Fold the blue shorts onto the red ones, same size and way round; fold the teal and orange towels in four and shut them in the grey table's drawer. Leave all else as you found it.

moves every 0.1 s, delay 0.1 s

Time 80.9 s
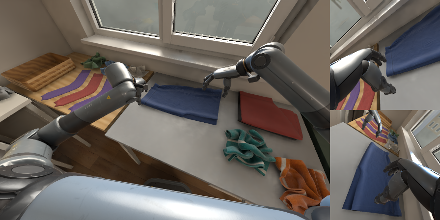C552 R559594351500600500419500559080t516499624i528595625m506595625r483595621e618569262 L466607355500600500487500401080t517502623i528405625m506405624r483405621e394591279 E508552

B508500531
R501499499 B504500512
R503500498 L502499499
R503499498
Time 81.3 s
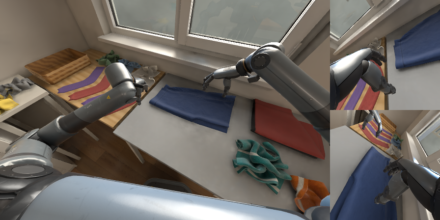C552 R559594351500600500419501559080t516499624i528595625m506595625r483595621e618569262 L466607354501600500486500401080t517502623i528405625m506405624r483405621e394591279 E508552

hold
hold
hold
hold
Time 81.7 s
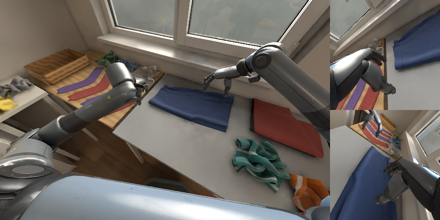C552 R559594351500600500419500559080t516499624i528595625m506595625r483595621e618569262 L466607355500600500486500401080t517502623i528405625m506405624r483405621e394591280 E508552

hold
E498500
E483497
E457491
